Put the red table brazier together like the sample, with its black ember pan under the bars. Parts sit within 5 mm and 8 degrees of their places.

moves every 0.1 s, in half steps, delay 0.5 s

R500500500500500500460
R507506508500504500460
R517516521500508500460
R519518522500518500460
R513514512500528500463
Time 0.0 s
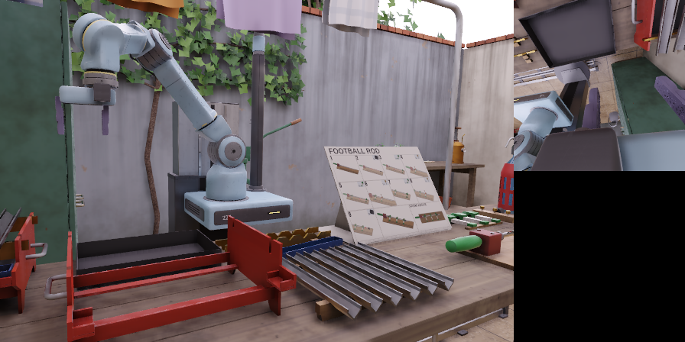C506 R415502438500600500411500454072e420437518

R508512506500534500500
R507510508500536500500
R507510508500534500500
R507512508500534500500e503496502
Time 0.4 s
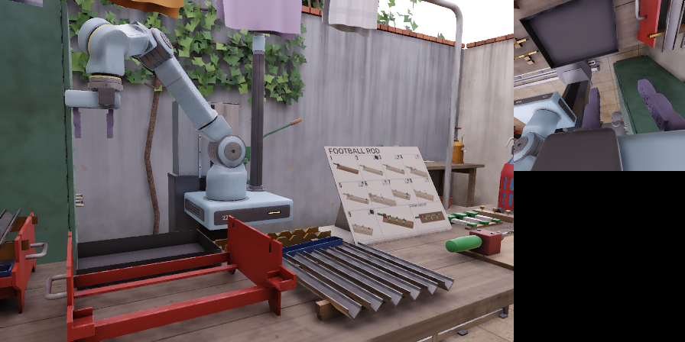C506 R418505441500600500409500458044e420436520

R508514509500536500500e502496504
R507514510500536500500
R510516510500534500500
R510518510500534500500
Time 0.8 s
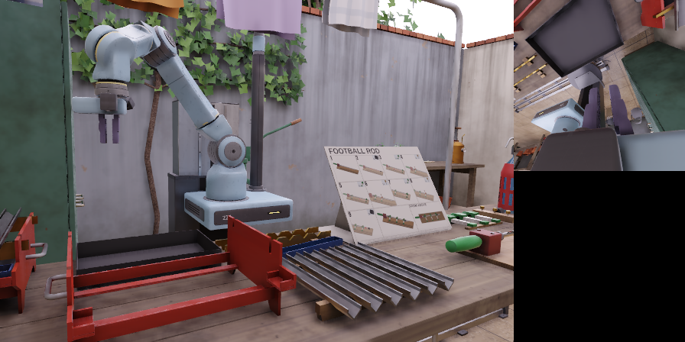C506 R420507443500600500401500483014e423434521

R510520513500536500500
R510520513500536500500
R510520513500534500500
R510522513500534500500
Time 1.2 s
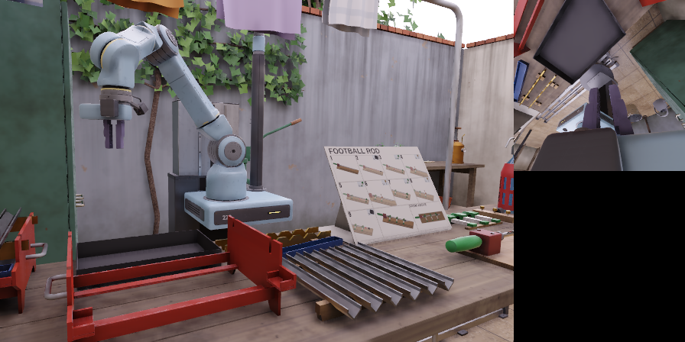C506 R421510445500600500401500510014e424433522

R510522510500536500500e504500498
R508522509500536500500
R508524509501536498500
R508522509500534500500
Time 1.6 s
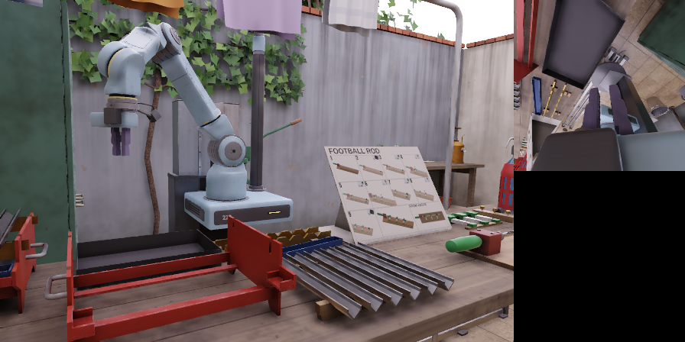C506 R424515447500600500407500537014e426431522

R507522508500534500500
R508524509500536500500
R507524508500536500500
R505524506500536500500
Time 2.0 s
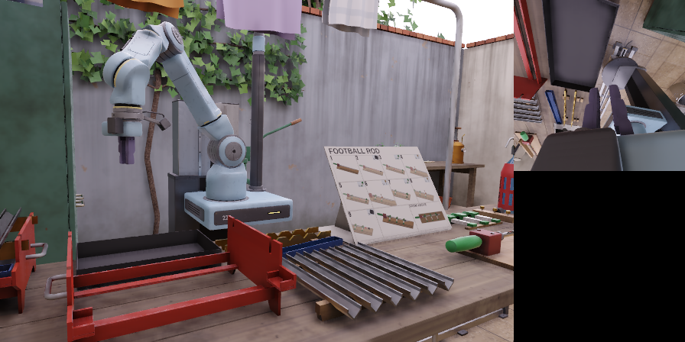C506 R426520450500600500420500560014e428430522

R508544509500526500500e494510485
R512578514500514500500e481522473
R512600514500506500500e476532459
R510602510e478540450
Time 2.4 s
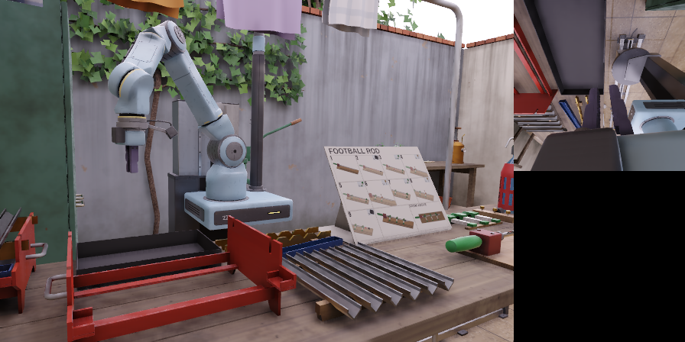C506 R428525452500600500439500580014e430430521

R505596506
R502588504
R502562501
R502526501
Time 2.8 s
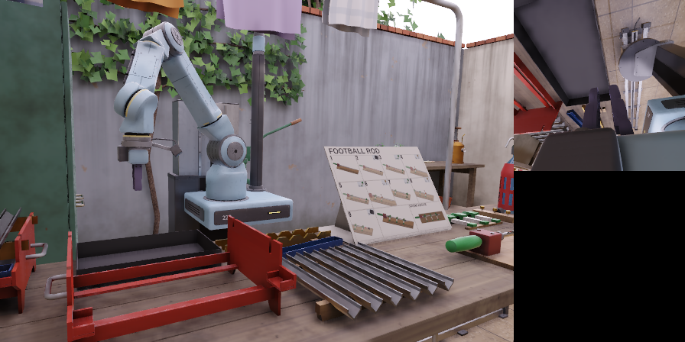C506 R430538454500600500454500589014e429432517

hold
hold
R498502499
R500518500
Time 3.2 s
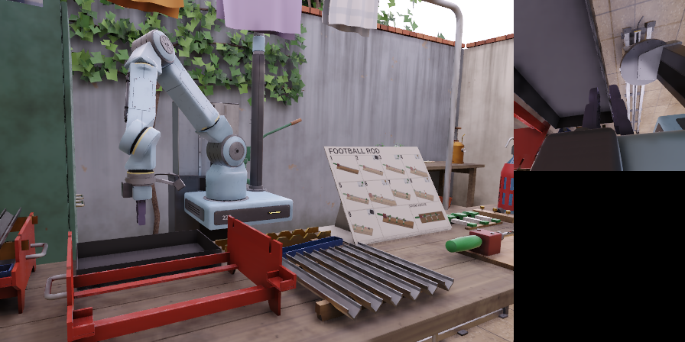C506 R431558455500600500454500589014e425441506

R499534502
R499536502
R499534504
R499526504
R497520508e489514494
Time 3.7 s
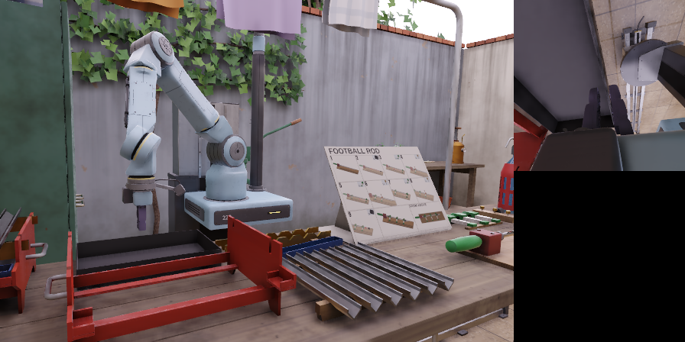C506 R431560455500600500454500589014e425443503

Re490508500
R498502503
R500500500
hold
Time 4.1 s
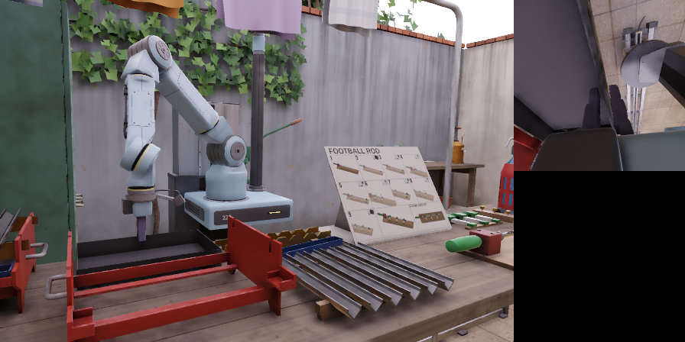C506 R431567456500600500454500589014e424447499

R500500500500500500486
hold
hold
hold
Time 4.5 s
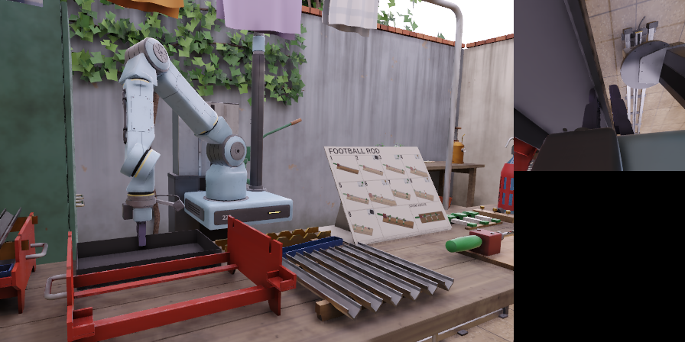C506 R430570457500600500454500589014e423449498

hold
hold
R500496500
R500482500
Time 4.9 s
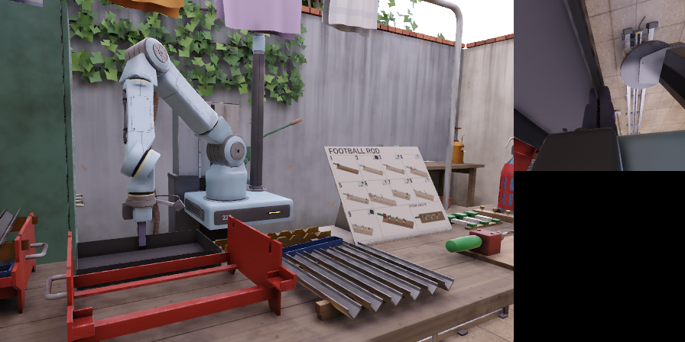C506 R430570457500600500454500589002e423449498

R500460500
R500436497
R498418499
R500404500
R501394498e517450563
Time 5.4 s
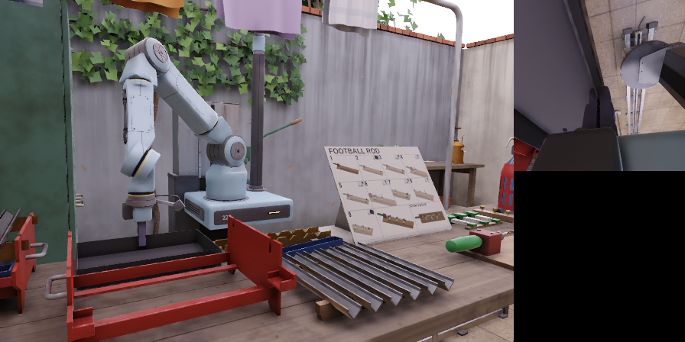C506 R430570457500600500454500589002e423449498

R503394492e521456559
R509400482e526464542
R525426454
R537456425
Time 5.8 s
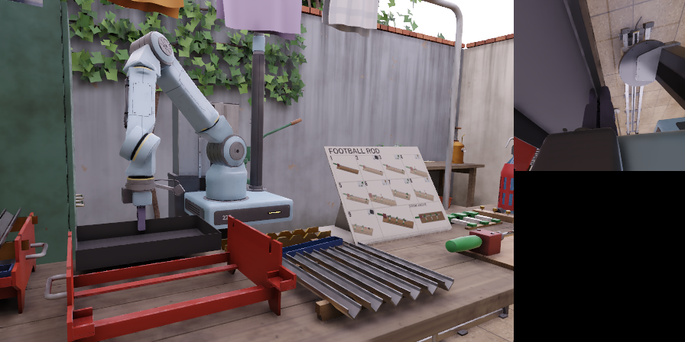C506 R430558457500600501454499589002e425441506

R545484408
R547500408
R549506406497498498500e506546429
R548506404
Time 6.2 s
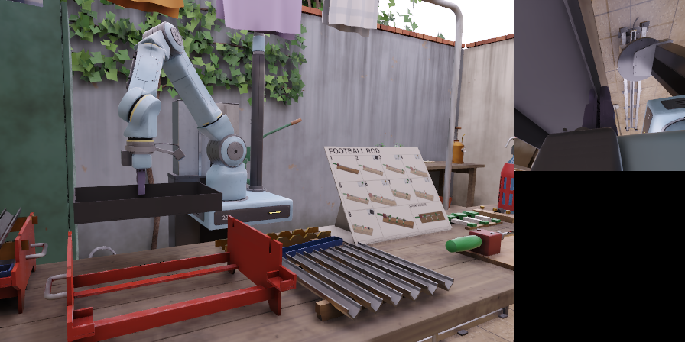C506 R431535455500600501454499589002e430431517

R548506404
R549508406
R543518417
R532524434e516550447
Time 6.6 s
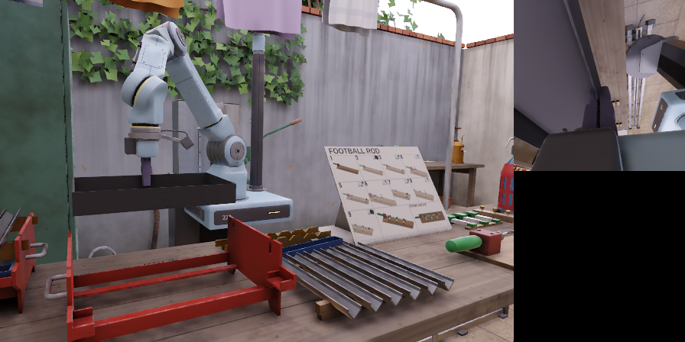C506 R440530437499600502454498589002e434436506

R518516463
hold
hold
hold
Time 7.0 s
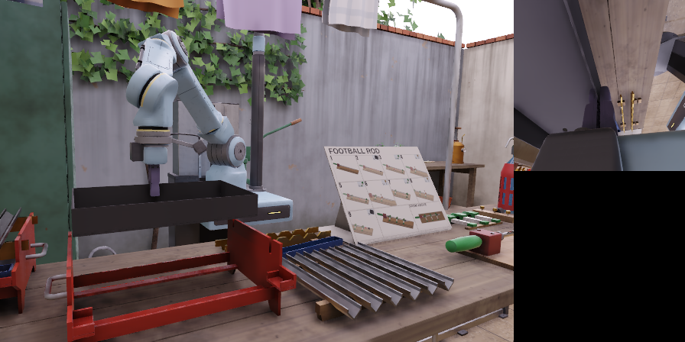C506 R451532416500600502454498589002e439447489

R501516498494498498500
R501536498492498497500
R498550499
R498556499
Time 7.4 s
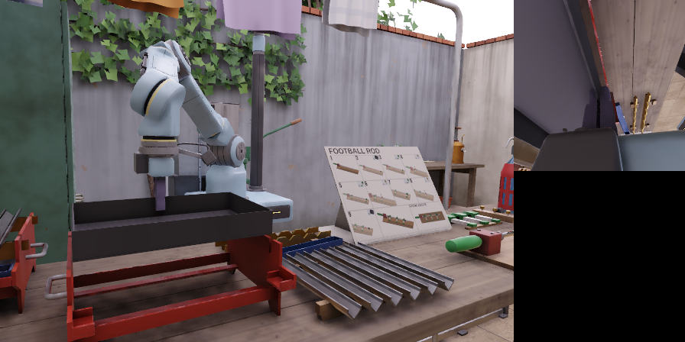C506 R455536407500600501453499588002e442454481

R500560500
R502558501
R500552500
R500544500e491526486
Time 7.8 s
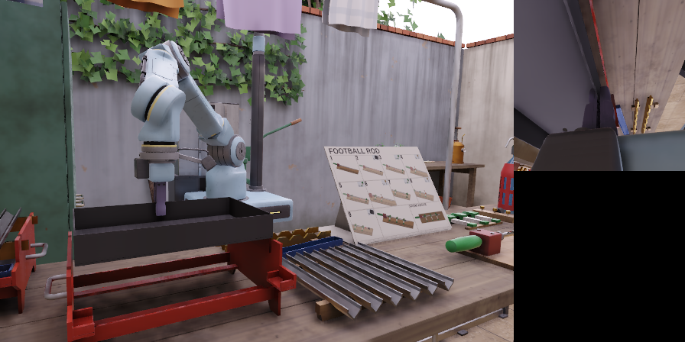C506 R455540407500600499453501588002e441455481

R501532498500500500500e494522488
R500522500e497516490
R501510498e499508494
R500500500e500502497
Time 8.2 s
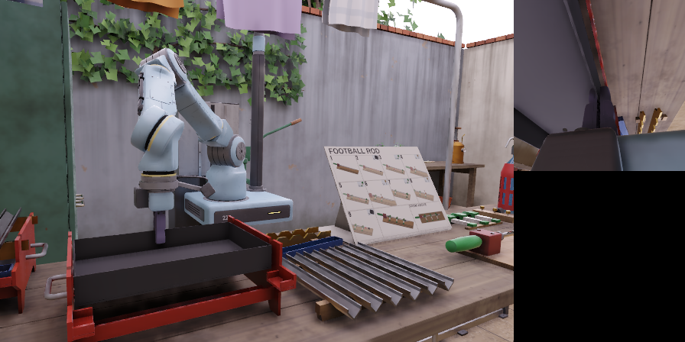C506 R455554407501600499453501588002e440461477

Re498500499
hold
R500498500500500500510
R500498500500500500507
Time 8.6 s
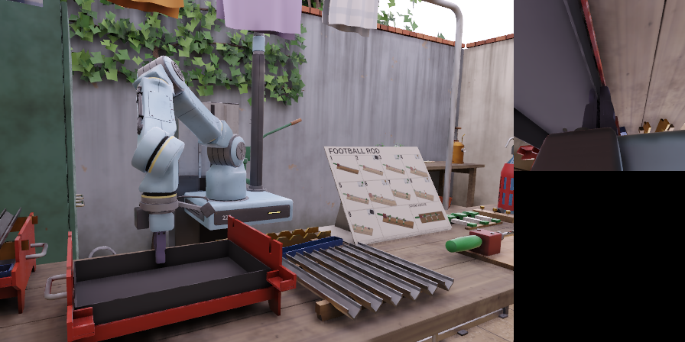C506 R455562407500600500453500588002e439467474

hold
hold
R500498500
R502480497
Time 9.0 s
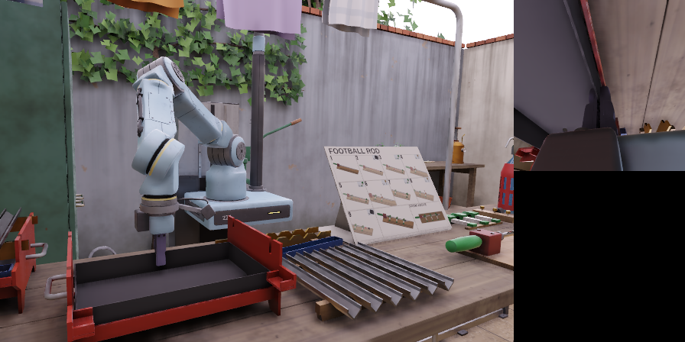C506 R455563407500600500453500588002e439467474

R503458492
R508438496
R514430505500500500527
R533426520e511452528
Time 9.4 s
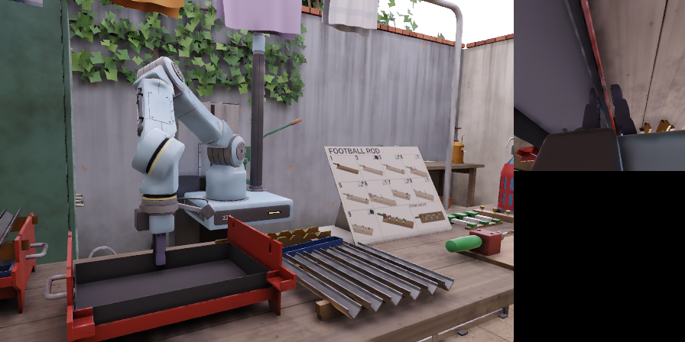C506 R455562407500600500452500588016e439467474

R552430534
R567450544495496506500
R580470551493494512500
R586486555492494514500
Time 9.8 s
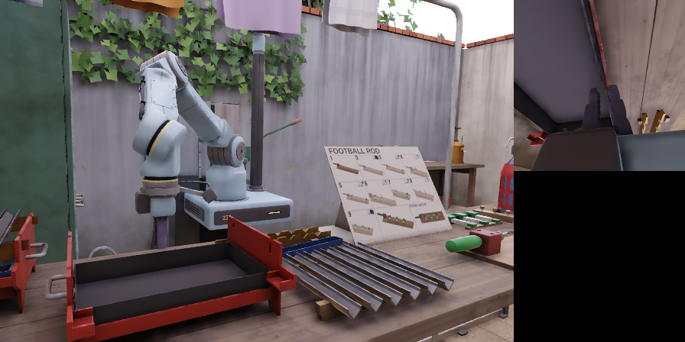C506 R456552406500600500453500588013e441463476

R584496554492496514500e559460522
R583500553493496512500
R586504553494496511500
R589504555494496511500
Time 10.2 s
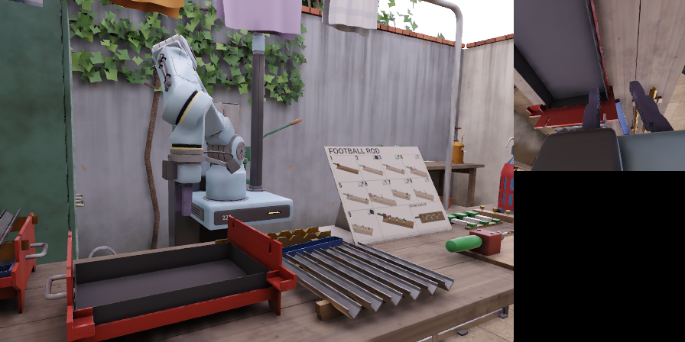C506 R469539414497600497451501587040e446451483

R586504555494496511500
R584504554494496508500e560486513
R586504555494496511500e560492510
R584508554493494512500
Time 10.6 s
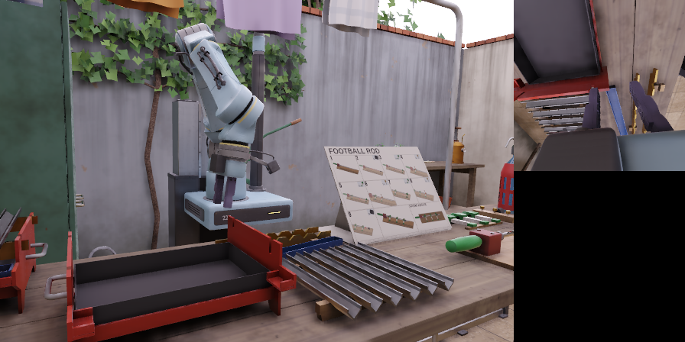C506 R487538426487599491448501585040e459441488

R583516553492494514500
R578528549493494512500
R575544547494496511500
R565564540495498506500e568538477
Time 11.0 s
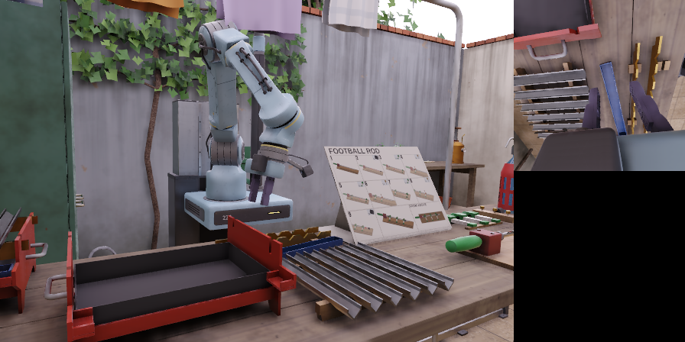C506 R507539438480597486445501584040e474436491

R551580532e558550466
R531586519e546554462
R519582512
R508548503
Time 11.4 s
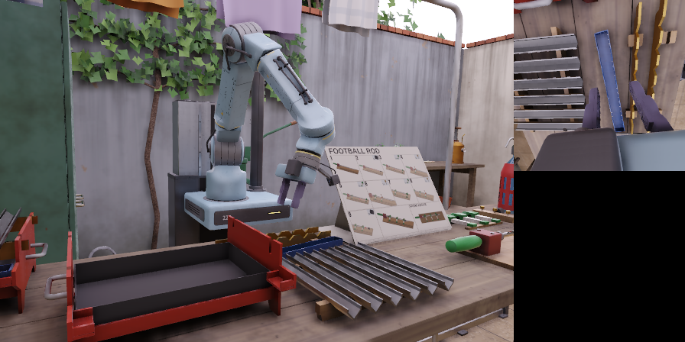C506 R524544449471594480442500581040e490437493

R502516501
hold
hold
hold
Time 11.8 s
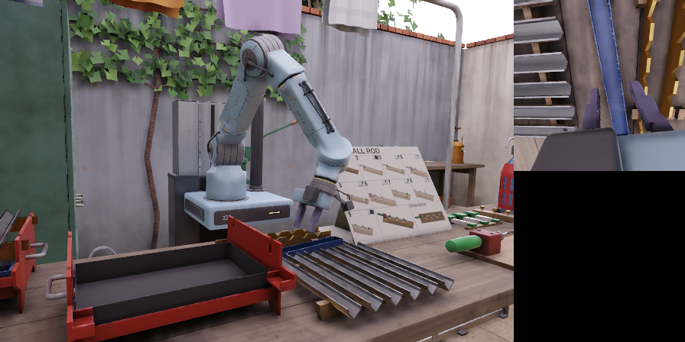C506 R534562455469593478441500581040e504447486

hold
R492516497
R486534495
R485536496
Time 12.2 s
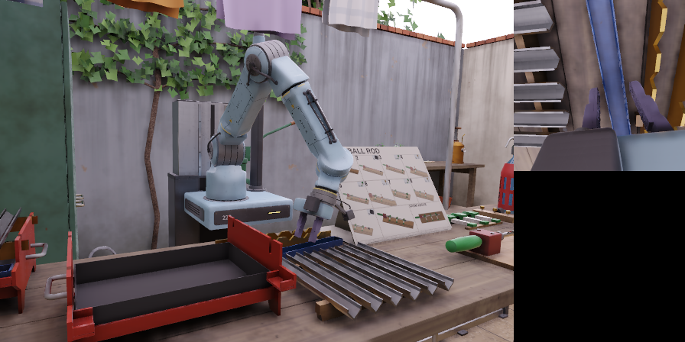C506 R535566456470593478441500581040e507451484

R490526500502498501500
R493512502
R497504500
hold
hold
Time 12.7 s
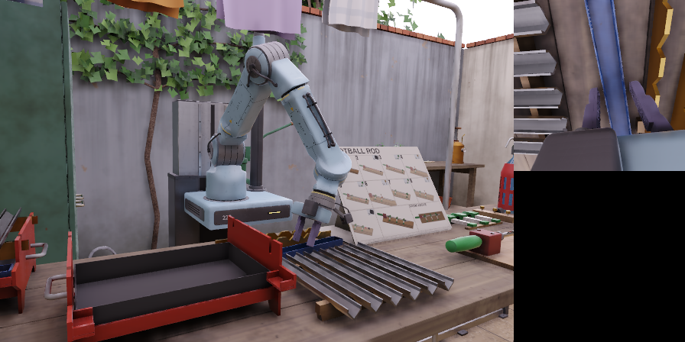C506 R533569455470593478441500581040e507453482

R500500500500500500460
hold
hold
hold
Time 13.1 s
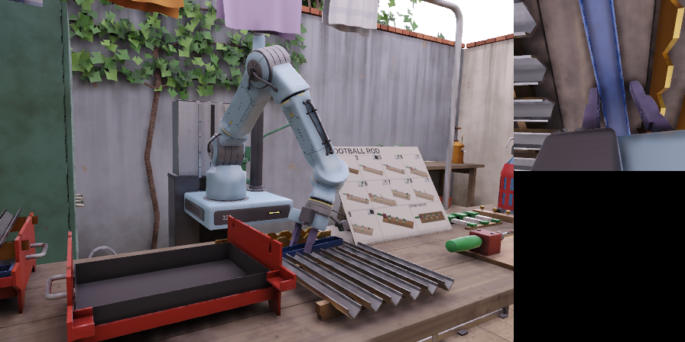C506 R532573455469593478441499580040e508455481

hold
hold
R500496500
R500482500
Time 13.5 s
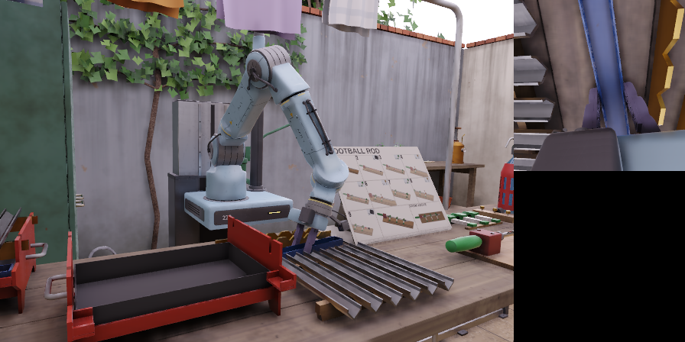C506 R532573455469593478441499581032e508455481

R500462500
R500442500
R498424499e468454529
R498410493
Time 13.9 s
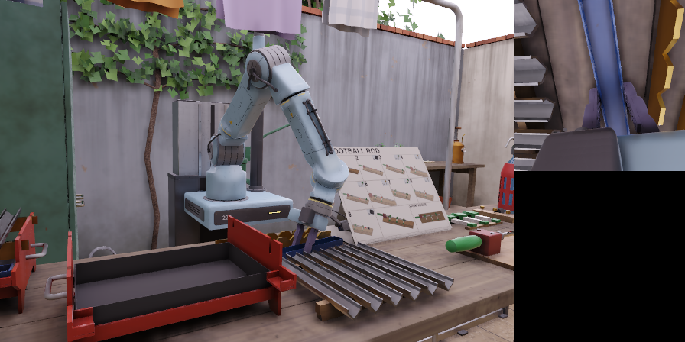C506 R532573455469593478441499581031e508455481

R492400484
R485404471
R477410455
R466428436497502498500
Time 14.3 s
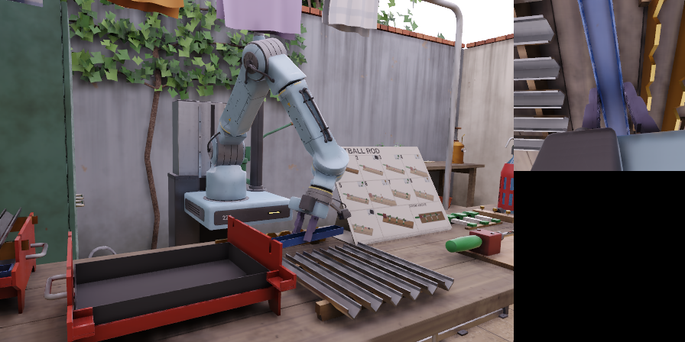C506 R532563455469593478441499580031e505450484

R459446421492504494500e458492498
R455468410489506494500
R453484406489506494500
R452496405491504496500
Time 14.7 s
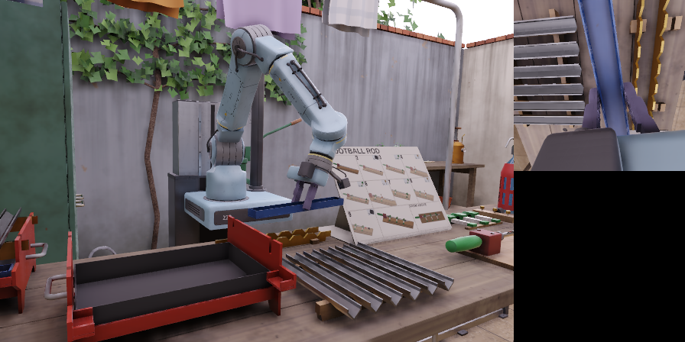C506 R529542450470593478441499580031e497438493

R450500404491504496500
R451502402491504496500
R452502405491504496500e470536460
R450502404492504494500
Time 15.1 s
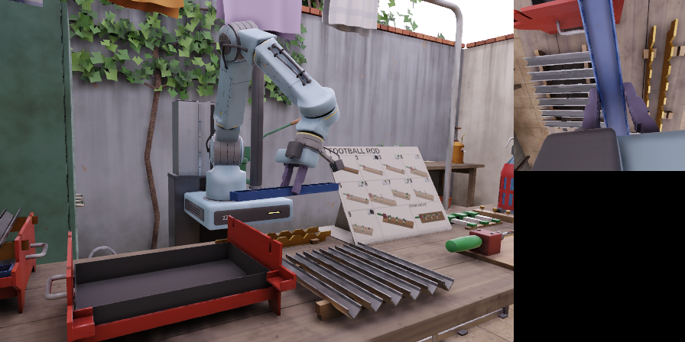C506 R520532432472593474443506582031e488436493

R452502405492504494500
R452502405491504496500
R453502406491504496500
R452502405489504494500
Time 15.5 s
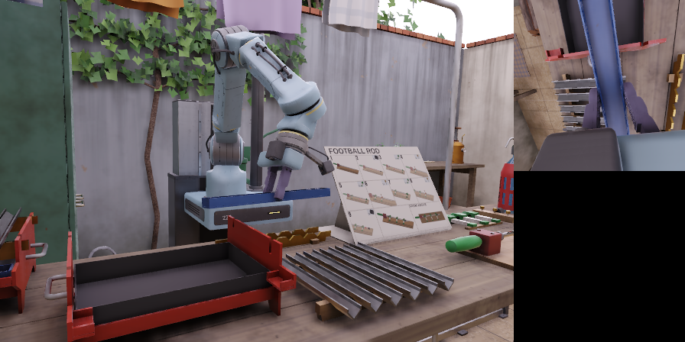C506 R509532411474592469447513583031e483441486

R451504402489504494500
R451506402489506494500e482578454
R453512406489506494500
R459522418
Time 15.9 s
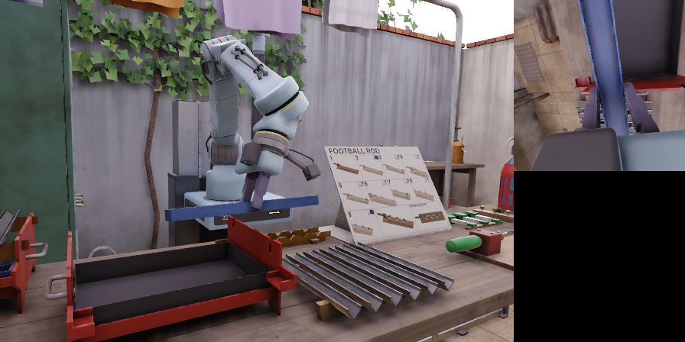C506 R498532390477591465450520584031e477451477

R471528435497500498500
R483522462
hold
hold
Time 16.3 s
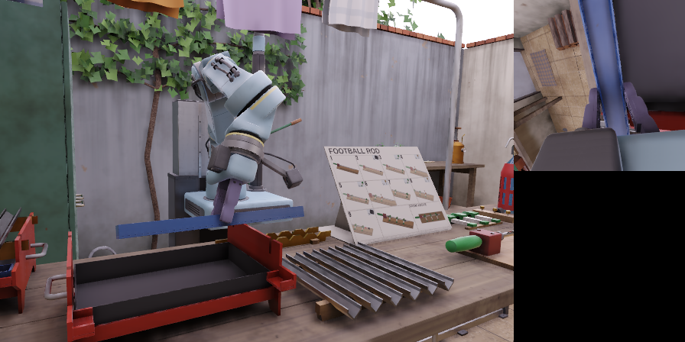C506 R487533369479589459454528584031e474466467

R503498500
hold
hold
R502516501
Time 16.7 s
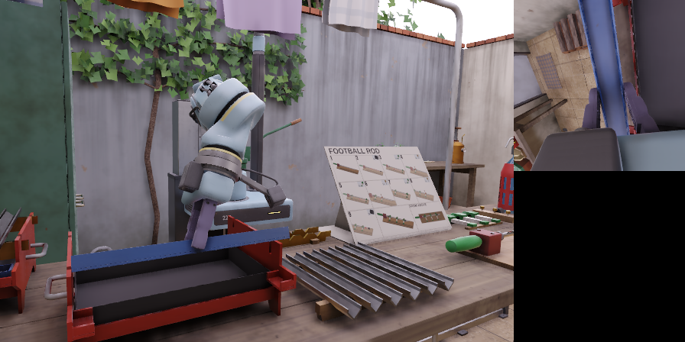C506 R481538358481588457455531584031e475484460

R503534500502500501500
R501544498
R502546501
R499544502
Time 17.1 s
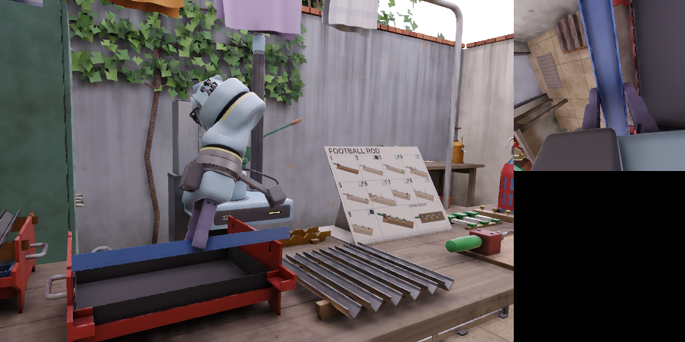C506 R481538358480588457455531584031e475484459

R500538500
R500528500
R502522501
R500512500
